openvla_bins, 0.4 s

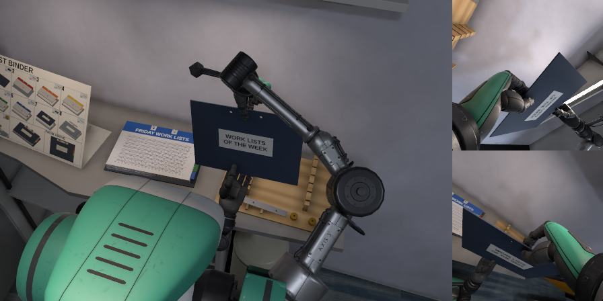R 51 -95 1051, 4 71 70, 33 -67 66, 1, tips 14 36 124, 23 53 126, 8 53 125, -10 43 56, -22 42 51. L 24 47 1172, 21 -76 -62, -17 59 -79, 0, tips 16 -42 124, 20 -54 126, 4 -53 124, -13 -50 121, -28 -51 109. Base. Camera 2050, 5 -63 -77

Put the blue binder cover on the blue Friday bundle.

128 128 128 128 128 128 53 129 121 127 128 138 128 127 135 128 128 128 131 128 126 130 128 128 128 128 128 128 0 128 128 128 128 128 128 128 128 128 128 128 128 128 128 128 128 128 128
